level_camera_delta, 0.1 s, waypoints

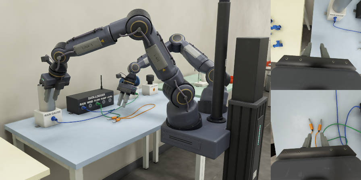R -82 415 1406, -33 89 -32, -71 -1 71, 30. L -361 280 1049, -36 88 30, 65 1 76, 30. Base. Camera 1259, 0 23 97, 100 1 0

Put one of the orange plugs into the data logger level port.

R488515458499481501500 L500500500501501500500 B500500500
